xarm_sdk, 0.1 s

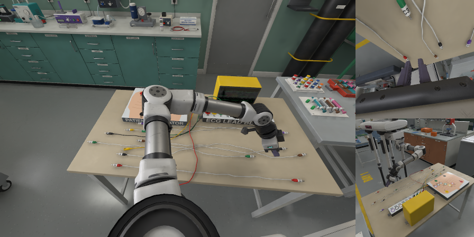R 461 -493 922, -32 -51 -80, 85 -52 -1, 17. Base. Camera 247 -17 1468, 66 -15 -74, -22 -98 0
arm.set_servo_cartesian([460.9, -492.6, 922.2, -179.6, 37.0, 58.9])
arm.set_gripper_position(132)
base.move(0.0, 0.0, 0.0)

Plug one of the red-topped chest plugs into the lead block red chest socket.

arm.set_servo_cartesian([421.8, -499.4, 901.6, -179.6, 46.4, 66.4])
